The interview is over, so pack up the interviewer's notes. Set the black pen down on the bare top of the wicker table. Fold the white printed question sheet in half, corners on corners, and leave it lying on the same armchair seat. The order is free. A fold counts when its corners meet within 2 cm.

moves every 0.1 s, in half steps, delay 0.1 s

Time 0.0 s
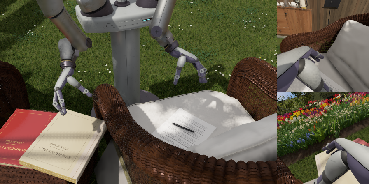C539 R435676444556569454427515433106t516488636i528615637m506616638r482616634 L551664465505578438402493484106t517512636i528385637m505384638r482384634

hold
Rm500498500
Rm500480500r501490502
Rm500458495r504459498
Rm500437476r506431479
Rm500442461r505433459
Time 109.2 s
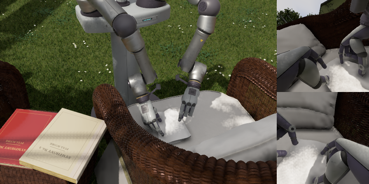C539 R522734465547588502494506400045t517505637i527596638m505536598r489530588 L548718465478591466520538590005t516468637i524430638m505463599r489469588

R515504505
R516504506
R516504506
R513504506t502502500i500498500m500499498r500500498
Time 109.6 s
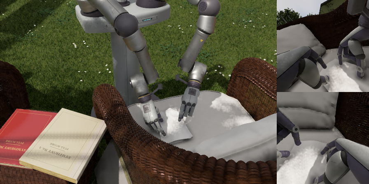C539 R525734466547588502494506400044t515506637i527597638m505536598r489530588 L548718465478591466520538590005t516468637i524430638m505463599r489469588

R509504505t501501500m500499496r500499496
R507504504m500498495r500499496
Rr500499496
Rt501501500i500498500m500499498
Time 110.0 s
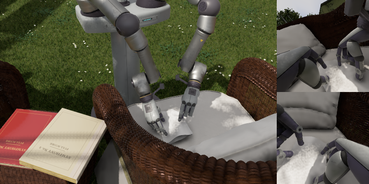C539 R526734466547588502494506400043t515506637i527596638m506535596r489530585 L548718465478591466520538590005t516468637i524430638m505463599r489469588

hold
Rm500500499
R500506503
R500508503t501502500
R505508504r500500499
R506506505i500498500
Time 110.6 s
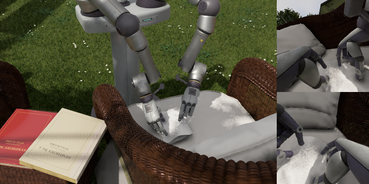C539 R527734466547588502494506400043t516506637i527596638m506534592r489529582 L548718465478591466520538590005t516468637i524430638m506463599r489469588

R510506506
R513506506
R516506506t501501500m500500501r500500501
R515506507r500500502
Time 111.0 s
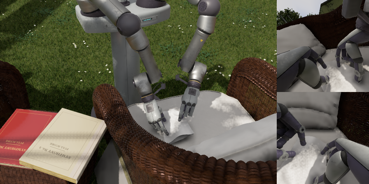C539 R528734466547588502494506400042t515506637i527596638m506534592r489529582 L548718465478591466520538590005t516468637i524430638m505463599r489469588

R512506508m500501502
R509506505i500498500r500501502
Rm500501502r500501502
hold
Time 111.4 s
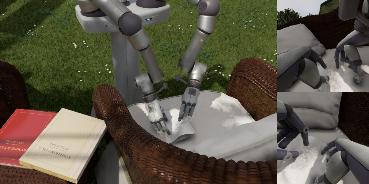C539 R530734467547588502494506400043t515506637i527596638m505535594r489529584 L548718465478591466520538590005t516468637i524430638m506463599r489469588

hold
Rm500500501r500500501 L502500501502498501500t500507500i500494500
L502500501505494504500t500512500i501488500
L504502501508490509500t500517500i501484500
L507502504512486513500t500518500i501483500
